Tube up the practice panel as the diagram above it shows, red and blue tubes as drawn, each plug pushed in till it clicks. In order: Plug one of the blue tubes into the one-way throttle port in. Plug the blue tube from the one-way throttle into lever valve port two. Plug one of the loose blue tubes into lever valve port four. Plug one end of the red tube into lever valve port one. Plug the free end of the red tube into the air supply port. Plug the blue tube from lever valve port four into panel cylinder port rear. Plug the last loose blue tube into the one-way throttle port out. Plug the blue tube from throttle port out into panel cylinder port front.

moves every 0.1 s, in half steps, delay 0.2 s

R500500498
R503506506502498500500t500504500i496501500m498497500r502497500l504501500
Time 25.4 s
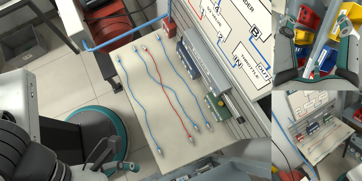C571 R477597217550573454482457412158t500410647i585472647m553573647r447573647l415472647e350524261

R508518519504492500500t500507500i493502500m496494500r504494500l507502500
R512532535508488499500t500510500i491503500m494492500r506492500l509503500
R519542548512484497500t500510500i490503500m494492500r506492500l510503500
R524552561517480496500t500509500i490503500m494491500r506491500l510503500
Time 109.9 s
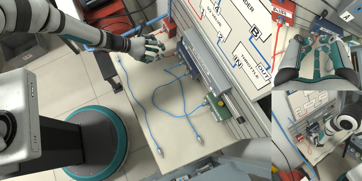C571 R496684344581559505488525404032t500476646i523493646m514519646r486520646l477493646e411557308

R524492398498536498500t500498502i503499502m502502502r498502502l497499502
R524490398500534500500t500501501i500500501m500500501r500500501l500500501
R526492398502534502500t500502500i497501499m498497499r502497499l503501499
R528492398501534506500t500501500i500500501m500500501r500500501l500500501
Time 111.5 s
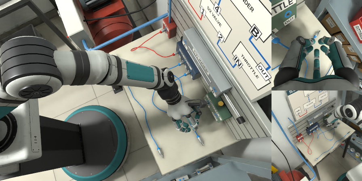C571 R525699268542572444411521461024t500479647i520494647m512516646r488516646l481494647e437575284

R504508496
hold
hold
hold
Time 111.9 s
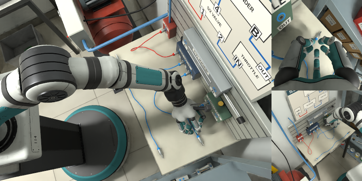C571 R528704266538572442408521466024t500479647i520494647m512516646r488516646l481494647e440582283

hold
R508506483
R517516468
R520524462
R520524466
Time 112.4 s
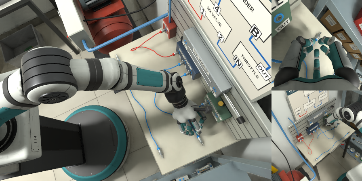C571 R529705264538572442408521466024t500479647i520494647m512516646r488516646l481494647e440582283

R512524477l499500500
R506522484
R501516492
R500508498t500503499i498500500m499499500r501499500l502500500
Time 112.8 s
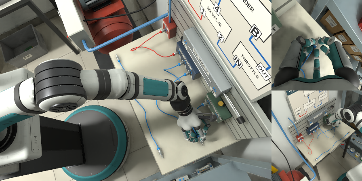C571 R533711259538572442408521466024t500479647i520494647m512516646r488516646l481494647e443588279

R500504500t500506499i495501500m497496500r503496500l504501500
R500506498t500506500l504501501
R498504498i495502500m497496500r502496500l504501500
Rt500504500i495502500m497496500r499500500l503502501
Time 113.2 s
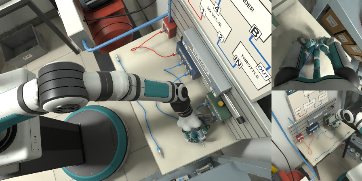C571 R533713258538572442408521466019t500483646i517494647m511514647r490514646l484494646e444591279

R498498498t500502500i497501500m498498500r499500500l502502500
R498494498t500506497i493503496m495494496r503494497l506504497
R498488498t500506497i493503496m495494496r505492497l507503496
R498482498i493502496m496494496l507503496
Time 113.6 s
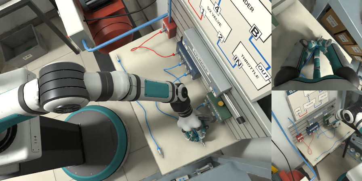C571 R533713258538572442408521466011t500487647i513496647m508511647r492513646l487495647e444591279

R500474498
R498466498t500499501i501500501m501501501r498501501l498501501
R498458498t500501499i498501499m499499499r501497498l502502498
R498456498t500504498i494502497m497495497r504494496l507503496
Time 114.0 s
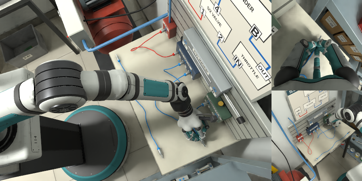C571 R533709258538572442408521466006t500489646i510496645m506508645r493510646l489495646e443588279

R498466498t500501500i500500501m500500501r499500500l501501500
R498480498t500502499i497501498m499498499r502497498l503502498
R500490500t500504498i493502496m497495497r504494496l507503496
Rt500505497m496494496r505492496
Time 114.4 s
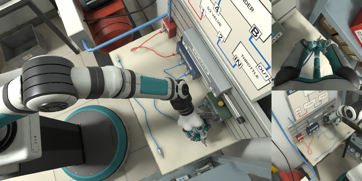C571 R533702258538572442408521466008t500488646i511496647m507509646r493511646l488495647e442582278

R498498498l507503496
hold
hold
hold
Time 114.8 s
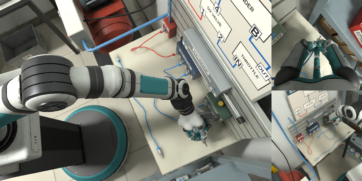C571 R533701258538572442408521466006t500489646i510497646m506508645r494510646l489495646e441581278

R479496492500494500500
R455496483500490498500
R432496479500484498500
R416498479498478500500
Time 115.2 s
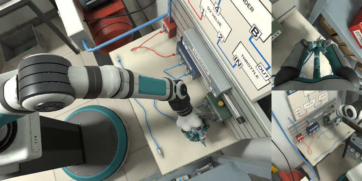C571 R531701257540572443409521463005t500489646i510496646m506508645r494510646l489495646e441580278

R403496484498474498500
R398496494498472498500
R397494506496468498500
R398492518496466496500
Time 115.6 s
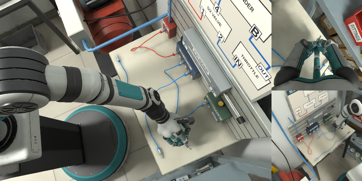C571 R513700254550570450417522448005t500489646i510496646m506508645r494510646l489495646e435568275

R405488528496464496500
R416484536496464496500
R427480545497464494500
R434476552499464494500
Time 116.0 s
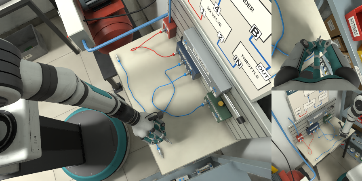C571 R492698259564568463434523428005t500489646i510496646m506508645r494510646l489495646e429558276

R446472561498464496500
R455468566498464496500
R468462573499464494500
R478456578501464494500
